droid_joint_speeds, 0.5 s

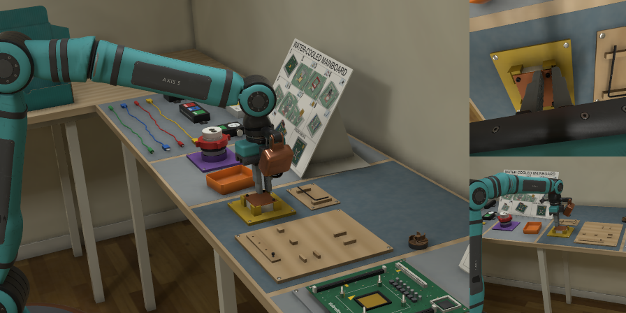R joints -41 9 100 0 71 68, 572 437 36, 0 0 -100, 46 89 0, 13. Camera 1596 -920 763, -59 73 -35, 79 60 -8

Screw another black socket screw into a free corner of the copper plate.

[0.00, 0.00, 0.00, 0.00, 0.01, -2.03, 0.88]
